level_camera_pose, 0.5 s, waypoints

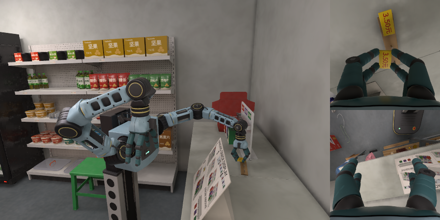R -86 304 617, 0 100 0, 42 0 91, 112, tips 19 -66 131, 19 66 131, -19 66 131, -19 -66 131. L 459 629 1130, 5 100 -1, 83 -5 -55, 23, tips 19 20 131, 19 -19 131, -19 -19 131, -19 19 131. Base. Camera 701, -1 25 97, 100 4 0
R478576404500600500542500591112t500500500i500500500m500500500r500500500 L615657533505600499583495445023t500500500i500500500m500500500r500500500 B500500500

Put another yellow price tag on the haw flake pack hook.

R478576405500600500542500591112 L595651554554581475573441466008t500490497i500516494m500517493r500484494
